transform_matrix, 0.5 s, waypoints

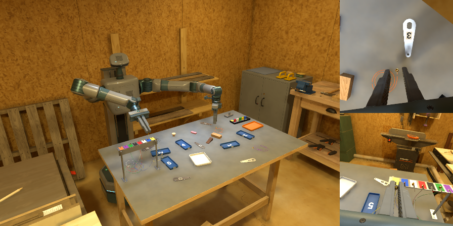R 787 -100 231, 91 0 -41, 0 -100 0, 9. L 631 568 55, 0 0 -100, -67 74 0, 30. Base. Camera 1998 -636 909, -80 46 -39, 51 86 -3
right matrix: 0.408 -0.003 0.913 0.787 0.000 -1.000 -0.003 -0.100 0.913 0.001 -0.408 0.231; gripper: 0.009
left matrix: -0.739 -0.673 -0.003 0.631 -0.673 0.739 -0.001 0.568 0.003 0.001 -1.000 0.055; gripper: 0.030
base: 0.000 0.000 0.000

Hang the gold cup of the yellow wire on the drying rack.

right matrix: 0.410 0.001 0.912 0.802 0.000 -1.000 0.001 -0.100 0.912 -0.001 -0.410 0.225; gripper: 0.006
left matrix: -0.741 -0.671 0.000 0.631 -0.671 0.741 0.002 0.569 -0.001 0.001 -1.000 0.056
